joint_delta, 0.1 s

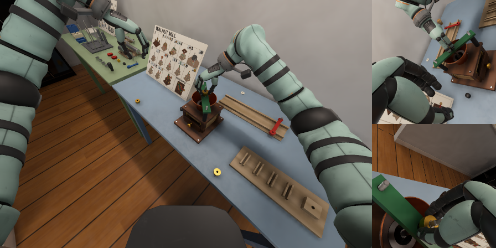R joints 75 38 -32 78 123 -105 -9, 570 -78 190, 5 1 -100, 0 100 1, 17, tips 13 24 105, 18 53 105, 4 55 105. L joints 92 49 -35 64 141 -118 -1, 594 163 322, 0 -1 -100, -17 98 -1, 29, tips 13 -19 105, 18 -60 105, 3 -60 105. Torso joints 202. Base. Head 0 43. Camera 168 0 513, 60 0 -80, 0 -100 0

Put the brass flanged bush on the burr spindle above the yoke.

R504498496491506495502485t501509498i500496499m500495498 L500500500500500500500501t500500500i500500500m500500500 B500500500
